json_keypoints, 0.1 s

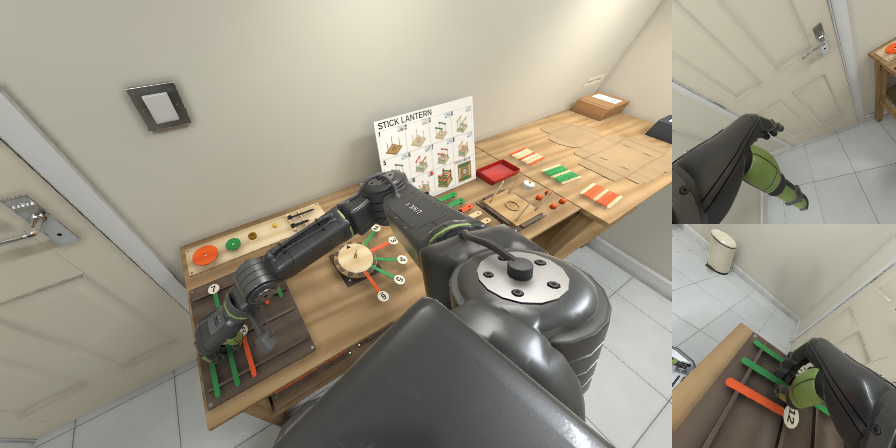R 353 23 15, 1 5 -100, 22 98 5, 5, tips 15 35 124, 23 55 125, 6 56 125, -10 40 63, -21 39 56. L 324 493 344, 0 0 -100, -100 0 0, 96, tips 15 12 123, 21 -106 124, 4 -106 125, -13 -107 122, -28 -104 102. Base. Head -41 48. Camera 80 -50 606, 51 -44 -74, -66 -75 0
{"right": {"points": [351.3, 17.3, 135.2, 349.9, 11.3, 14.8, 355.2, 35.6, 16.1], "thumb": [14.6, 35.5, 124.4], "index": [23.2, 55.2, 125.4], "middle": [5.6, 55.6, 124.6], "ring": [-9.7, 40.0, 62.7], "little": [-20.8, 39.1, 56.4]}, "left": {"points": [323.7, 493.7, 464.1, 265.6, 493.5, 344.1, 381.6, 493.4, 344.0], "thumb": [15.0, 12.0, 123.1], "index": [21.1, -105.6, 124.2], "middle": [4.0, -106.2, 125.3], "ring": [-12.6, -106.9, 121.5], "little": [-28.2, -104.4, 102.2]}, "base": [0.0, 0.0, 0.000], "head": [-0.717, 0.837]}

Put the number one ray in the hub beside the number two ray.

{"right": {"points": [351.2, 17.2, 132.5, 350.2, 13.9, 12.1, 354.5, 33.4, 13.2], "thumb": [16.6, 52.5, 118.3], "index": [21.3, 45.7, 121.8], "middle": [5.7, 48.6, 121.6], "ring": [-9.8, 40.1, 60.3], "little": [-20.1, 39.1, 55.2]}, "left": {"points": [324.2, 494.0, 463.9, 266.0, 493.8, 344.0, 382.0, 493.7, 343.8]}}
